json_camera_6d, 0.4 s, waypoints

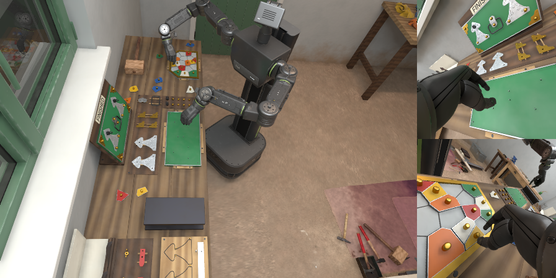R -236 -511 1806, -10 59 80, 50 72 -48, 9, tips 12 23 105, 12 55 105, 6 36 57, -8 35 51, -18 34 46. L -112 -88 1409, -11 57 81, 84 -38 38, 10, tips 13 -24 105, 13 -56 105, 5 -36 62, -8 -34 56, -18 -33 50. Base. Camera 1251, 11 -57 -81
{"right": {"position": [-0.236, -0.511, 1.806], "rotation": [0.861, -0.353, 0.366, 0.499, 0.723, -0.477], "gripper": 0.009, "thumb": [0.012, 0.023, 0.105], "index": [0.012, 0.055, 0.105], "middle": [0.006, 0.036, 0.057], "ring": [-0.008, 0.035, 0.051], "little": [-0.018, 0.034, 0.046]}, "left": {"position": [-0.112, -0.088, 1.409], "rotation": [-0.531, -0.727, 0.436, 0.840, -0.384, 0.383], "gripper": 0.010, "thumb": [0.013, -0.024, 0.105], "index": [0.013, -0.056, 0.105], "middle": [0.005, -0.036, 0.062], "ring": [-0.008, -0.034, 0.056], "little": [-0.018, -0.033, 0.050]}, "base": [0.000, 0.000, 0.000]}

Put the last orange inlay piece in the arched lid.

{"right": {"position": [-0.303, -0.445, 1.731], "rotation": [0.993, 0.095, 0.075, -0.034, 0.815, -0.579], "gripper": 0.009, "thumb": [0.012, 0.024, 0.105], "index": [0.012, 0.055, 0.105], "middle": [0.006, 0.036, 0.062], "ring": [-0.008, 0.035, 0.053], "little": [-0.019, 0.034, 0.048]}, "left": {"position": [-0.112, -0.088, 1.409], "rotation": [-0.531, -0.727, 0.436, 0.840, -0.384, 0.383], "gripper": 0.010, "thumb": [0.013, -0.024, 0.105], "index": [0.012, -0.055, 0.105], "middle": [0.005, -0.037, 0.063], "ring": [-0.008, -0.033, 0.056], "little": [-0.018, -0.033, 0.050]}, "base": [0.000, 0.000, 0.000]}
